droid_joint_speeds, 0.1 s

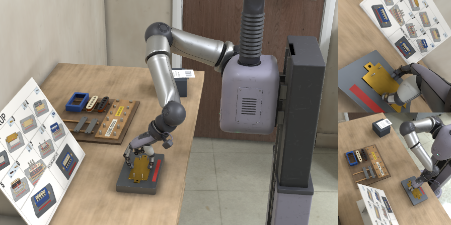R joints 112 -3 68 117 68 80 -52, 357 139 888, 0 1 -100, 100 -5 0, 41, tips 12 11 104, 20 64 105, 6 66 105, -8 36 47. Torso joints 737. Base. Camera 120 1548 1809, 9 -88 -46, -99 -11 1

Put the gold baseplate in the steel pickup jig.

[-0.01, -0.01, -0.02, 0.03, -0.02, 0.00, 0.04, 0.67, 0.002, -0.017, 0.008, 0.007, 0.010, 0.000, 0.000, 0.000, 0.000, 0.000, 0.000, 0.000, 0.000, 0.000, 0.000, 0.00]
